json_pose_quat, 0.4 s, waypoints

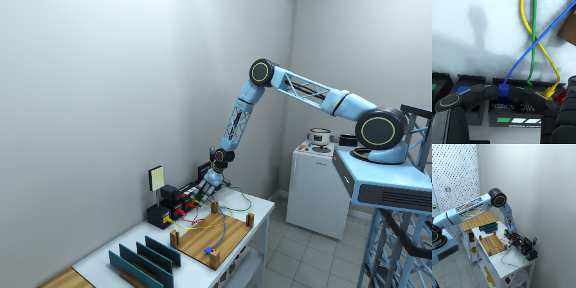R 780 -246 42, 39 -5 -92, 20 98 3, 18, tips 0 -22 157, 30 125 157, 0 19 160, -30 127 154. Camera 381 921 710, 27 -92 -28, -96 -29 1
{"arm": {"position": [0.780, -0.246, 0.042], "rotation": [0.199, 0.103, 0.975, -0.007], "gripper": 0.018, "thumb": [0.000, -0.022, 0.157], "index": [0.030, 0.125, 0.157], "middle": [0.000, 0.019, 0.160], "ring": [-0.030, 0.127, 0.154]}}

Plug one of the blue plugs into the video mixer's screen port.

{"arm": {"position": [0.778, -0.246, 0.063], "rotation": [0.195, 0.113, 0.974, -0.008], "gripper": 0.027, "thumb": [0.000, -0.026, 0.157], "middle": [0.000, 0.025, 0.159], "ring": [-0.030, 0.124, 0.158]}}
